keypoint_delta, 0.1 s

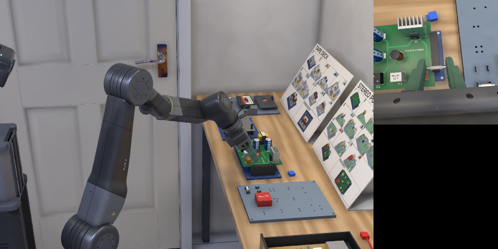R 216 841 1577, 57 82 6, 10 0 -99, 31. Base. Camera 1728, 0 42 91, 100 1 0

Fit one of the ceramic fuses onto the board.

R497493555501499492500500512 B500500500
